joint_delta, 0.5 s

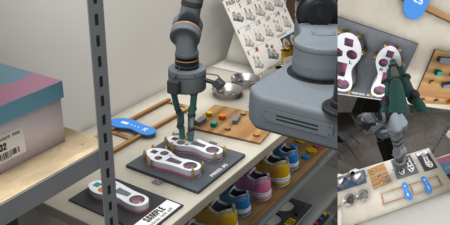R joints 61 -88 50 119 -3 14 -37, 422 10 45, -1 0 -100, 87 -49 0, 17. Torso joints 875. Camera -386 1154 740, 55 -73 -41, -80 -60 -2

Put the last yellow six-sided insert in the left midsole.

R500500500500500500500515
